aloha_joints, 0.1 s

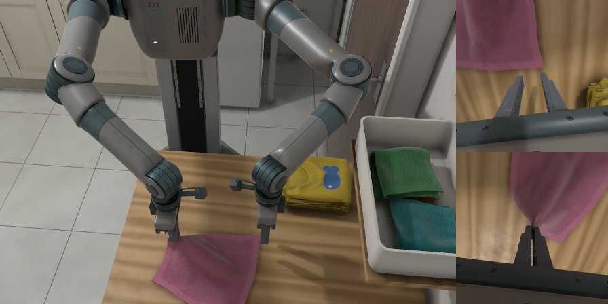R joints 95 0 -119 59 112 -70 -33, 701 29 101, -5 1 -100, 100 -7 -5, 4. L joints 85 40 -103 86 87 -74 -47, 668 276 64, 0 0 -100, -100 7 0, 36. Torso joints 723. Base. Camera 1388 198 1184, -68 -2 -74, -2 100 -1
[1.486, 0.694, -1.792, 1.498, 1.521, -1.288, -0.819, 0.28, 1.651, 0.003, -2.071, 1.034, 1.961, -1.216, -0.576, 0.03, 0.723, 0.000, 0.000, 0.000]

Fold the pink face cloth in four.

[1.486, 0.694, -1.792, 1.498, 1.521, -1.287, -0.819, 0.28, 1.652, 0.001, -2.061, 1.014, 1.977, -1.244, -0.595, 0.01, 0.723, 0.000, 0.000, 0.000]
